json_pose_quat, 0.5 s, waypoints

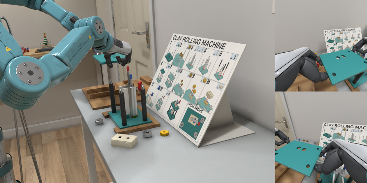R 479 -52 189, 2 64 -77, 100 -2 0, 17, tips 15 24 124, 15 69 125, 6 43 74. L 481 117 190, -1 -64 -77, -100 1 0, 17, tips 15 -24 124, 15 -69 126, 6 -43 75. Base. Camera 215 -1036 393, 31 91 -29, 94 -34 -8
{"right": {"position": [0.479, -0.052, 0.189], "rotation": [0.238, -0.671, -0.658, -0.245], "gripper": 0.017, "thumb": [0.015, 0.024, 0.124], "index": [0.015, 0.069, 0.125], "middle": [0.006, 0.043, 0.074]}, "left": {"position": [0.481, 0.117, 0.190], "rotation": [0.243, 0.662, -0.668, 0.238], "gripper": 0.017, "thumb": [0.015, -0.024, 0.124], "index": [0.015, -0.069, 0.126], "middle": [0.006, -0.043, 0.075]}, "base": [0.000, 0.000, 0.000]}

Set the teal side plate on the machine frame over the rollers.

{"right": {"position": [0.482, -0.138, 0.217], "rotation": [0.239, -0.668, -0.661, -0.244], "gripper": 0.004, "thumb": [0.016, 0.033, 0.123], "index": [0.016, 0.061, 0.124], "middle": [0.006, 0.043, 0.071]}, "left": {"position": [0.484, 0.029, 0.216], "rotation": [0.243, 0.661, -0.668, 0.239], "thumb": [0.017, -0.024, 0.124], "index": [0.015, -0.069, 0.125]}}
